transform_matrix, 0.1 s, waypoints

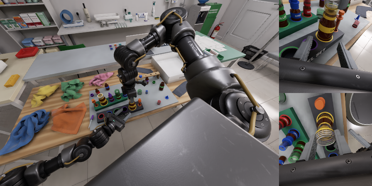R 430 -206 144, 0 0 -100, -96 28 0, 39. L 399 -136 77, 37 -88 -31, -92 -38 -1, 56. Base. Head -36 51. Camera 112 -44 635, 51 -37 -78, -59 -81 0
right matrix: -0.276 -0.961 0.004 0.430 -0.961 0.276 0.001 -0.206 -0.002 -0.003 -1.000 0.144; gripper: 0.039
left matrix: 0.114 -0.924 0.366 0.399 -0.292 -0.383 -0.876 -0.136 0.950 -0.007 -0.313 0.077; gripper: 0.056
base: 0.000 0.000 0.000
head: -0.627 0.890

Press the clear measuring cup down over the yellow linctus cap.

right matrix: -0.283 -0.959 -0.005 0.429 -0.959 0.283 0.001 -0.207 0.001 0.005 -1.000 0.132; gripper: 0.030
left matrix: 0.115 -0.925 0.363 0.399 -0.292 -0.380 -0.877 -0.136 0.949 -0.006 -0.314 0.077
base: 0.000 0.000 0.001
head: -0.613 0.891
